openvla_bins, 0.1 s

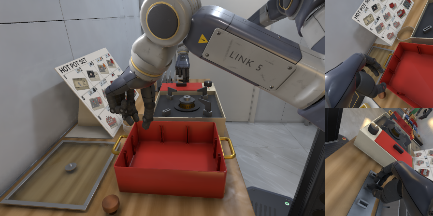R 132 -157 1096, 5 90 43, -11 43 -89, 14, tips 15 32 125, 24 62 126, 6 61 125, -10 41 66, -22 39 60. L -51 28 426, 5 90 43, 75 25 -62, 24, tips 15 -27 124, 24 -66 125, 7 -66 125, -10 -40 66, -21 -39 60. Base. Camera 399, -5 -90 -43

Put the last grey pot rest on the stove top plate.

128 128 128 128 128 128 11 128 129 128 128 127 128 128 128 127 128 128 128 128 128 128 128 128 128 128 128 128 65 128 128 128 128 128 128 128 128 128 128 128 128 128 128 128 128 128 128
